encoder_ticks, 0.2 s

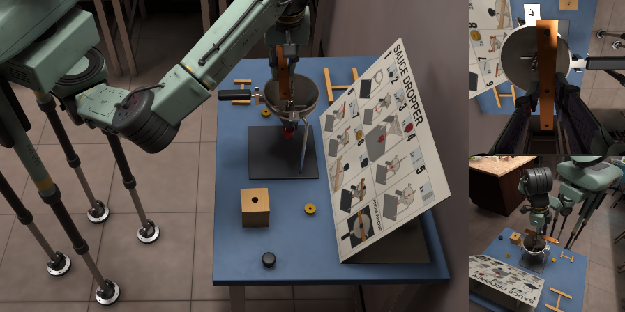R joints 29 117 -62 80 121 -115 -49, 662 162 1146, -4 10 -99, -90 -44 0, 21. Torso joints 604. Base. Camera 934 -579 1859, -29 54 -79, 90 44 -3
2381,3380,1344,2964,3424,737,1491,21,604,0,0,2048

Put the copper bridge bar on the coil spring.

2360,3382,1325,2931,3407,733,1464,14,603,0,0,2048
